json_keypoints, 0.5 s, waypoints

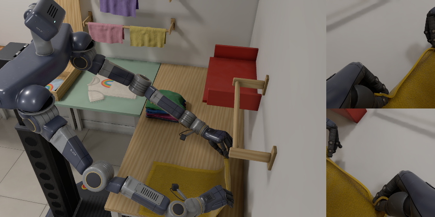R 782 -240 964, 57 39 -72, 60 40 69, 0, tips 12 43 125, 22 51 126, 1 52 128, -13 47 122, -28 49 110. L 781 -18 964, 60 -34 -72, -63 36 -69, 0, tips 14 -39 125, 22 -51 126, 3 -48 126, -12 -47 122, -28 -88 110. Base. Camera 661 -944 1982, -13 75 -64, 99 17 0
{"right": {"points": [713.4, -286.4, 1050.2, 776.2, -243.5, 956.9, 788.2, -235.5, 970.7], "thumb": [12.3, 43.3, 125.1], "index": [21.9, 50.9, 125.9], "middle": [1.3, 51.5, 127.9], "ring": [-12.9, 46.9, 121.9], "little": [-27.9, 48.6, 109.5]}, "left": {"points": [709.2, 23.2, 1050.0, 775.2, -14.6, 956.6, 787.7, -21.7, 970.5], "thumb": [14.0, -38.6, 124.5], "index": [22.1, -50.7, 125.8], "middle": [3.1, -48.0, 126.3], "ring": [-12.3, -46.9, 121.8], "little": [-27.8, -87.9, 109.6]}, "base": [0.0, 0.0, 0.000]}

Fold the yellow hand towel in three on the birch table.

{"right": {"points": [693.2, -288.3, 1039.0, 754.0, -249.5, 942.6, 766.5, -241.3, 955.9], "thumb": [19.2, 81.0, 106.6], "index": [18.5, 29.0, 115.2], "middle": [5.2, 37.0, 120.0], "ring": [-12.8, 47.6, 121.7], "little": [-27.9, 48.5, 109.5]}, "left": {"points": [695.2, 21.6, 1036.4, 756.5, -16.5, 939.9, 769.2, -24.5, 953.2], "thumb": [19.8, -72.9, 106.4], "index": [19.0, -30.9, 116.4], "middle": [4.9, -37.3, 120.0], "ring": [-12.3, -47.8, 121.8], "little": [-27.7, -88.8, 109.7]}, "base": [0.1, 0.0, 0.000]}
